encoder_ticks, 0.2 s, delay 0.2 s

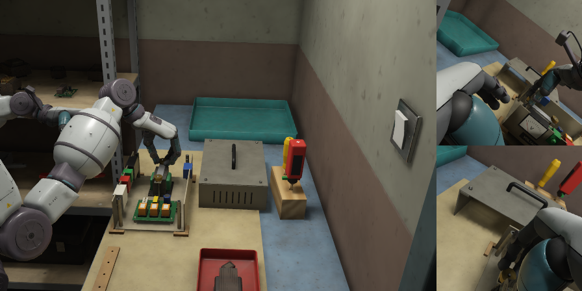R joints 21 12 -25 118 -14 -100 57, 592 -128 899, 5 7 -100, 82 -57 0, 11, tips 18 41 152, 35 71 154, 8 73 155. L joints -11 32 -14 130 54 -31 43, 417 45 936, 7 -92 -39, -100 -7 0, 105, tips 21 5 153, 30 -121 155, 6 -121 154. Torso joints 554. Base. Camera 76 -1203 1549, 50 74 -45, 84 -54 3
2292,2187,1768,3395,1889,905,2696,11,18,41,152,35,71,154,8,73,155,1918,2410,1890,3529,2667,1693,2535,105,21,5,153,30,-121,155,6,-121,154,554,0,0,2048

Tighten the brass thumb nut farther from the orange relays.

2294,2218,1769,3404,1954,941,2648,13,18,40,153,34,73,154,8,73,155,1920,2410,1891,3530,2667,1692,2536,105,21,5,153,30,-121,155,6,-121,154,553,0,0,2048
